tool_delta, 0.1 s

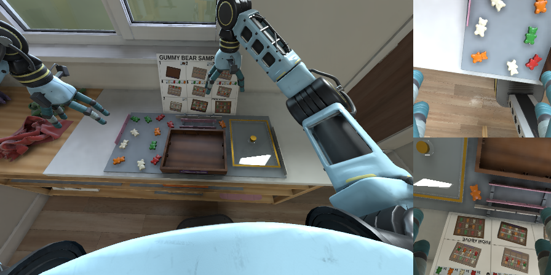R 69 328 458, 0 100 0, -99 0 -11, 112, tips 19 -66 131, 19 66 131, -19 66 131, -19 -66 131. L -394 328 295, 0 100 0, 99 0 11, 112, tips 19 66 131, 19 -66 131, -19 -66 131, -19 66 131. Base. Camera 593, 0 83 56, 100 0 0

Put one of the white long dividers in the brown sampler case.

R501500499 L498500499500500500500 B535535450
